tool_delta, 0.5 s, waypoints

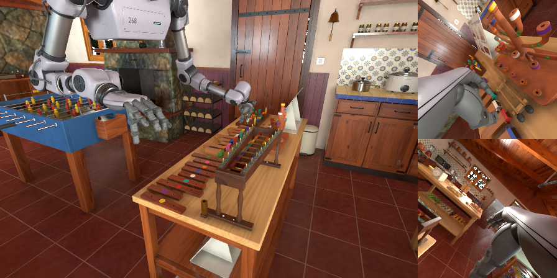R -157 205 545, 41 87 -28, 79 -49 -36, 96, tips 15 -12 123, 26 105 124, 5 106 125, -16 106 122, -40 102 103. L 210 397 1281, -18 97 14, -57 1 -82, 24, tips 15 -20 124, 23 -73 125, 5 -44 74, -11 -40 66, -27 -38 60. Base. Camera 574, 0 38 92, 100 1 0

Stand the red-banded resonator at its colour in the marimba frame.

Rt500500500r500500500 L464483612496496468499t500499500i500500500m500500500r500500500l500500499 B500500500
